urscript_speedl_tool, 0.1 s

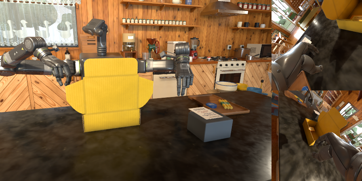R -336 200 848, 16 98 -7, 91 -17 -37, 21, tips 15 29 125, 24 64 125, 6 65 125, -10 40 66, -21 39 59. L 217 243 871, 0 100 0, 8 0 100, 50, tips 15 -14 124, 24 -80 125, 7 -79 125, -10 -40 66, -22 -39 60. Base. Camera 353, 0 27 96, 100 -1 0

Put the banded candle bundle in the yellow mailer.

speedl(in_tool([0.000, 0.000, 0.000, 0.00, 0.00, 0.00]), a=5) # right
rq_move(201) # right
set_thumb([0.000, 0.000, 0.000]) # right
set_index([0.000, 0.000, 0.000]) # right
set_middle([0.000, 0.000, 0.000]) # right
set_ring([0.000, 0.000, 0.000]) # right
set_little([0.000, 0.000, 0.000]) # right
speedl(in_tool([-0.232, 0.057, 0.003, 0.00, 0.01, -1.13]), a=5) # left
rq_move(122) # left
set_thumb([0.000, 0.000, 0.000]) # left
set_index([0.000, 0.000, 0.000]) # left
set_middle([0.000, 0.000, 0.000]) # left
set_ring([0.000, 0.000, 0.000]) # left
set_little([0.000, 0.000, 0.000]) # left
set_base([0.000, 0.000, 0.00])
